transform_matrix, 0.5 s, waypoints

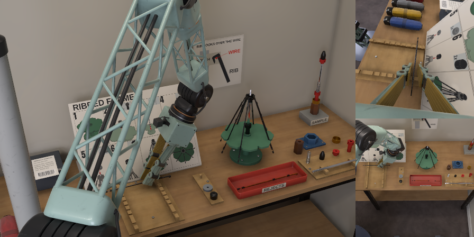R 362 645 41, -50 0 -86, 1 100 0, 20. Camera 8 -562 1036, 31 80 -52, 93 -37 -1
matrix: -0.863 0.006 -0.504 0.362 0.006 1.000 0.002 0.645 0.504 -0.002 -0.864 0.041; gripper: 0.020

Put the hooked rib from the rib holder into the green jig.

matrix: -0.864 0.006 -0.504 0.363 0.006 1.000 0.002 0.644 0.504 -0.002 -0.864 0.036; gripper: 0.000
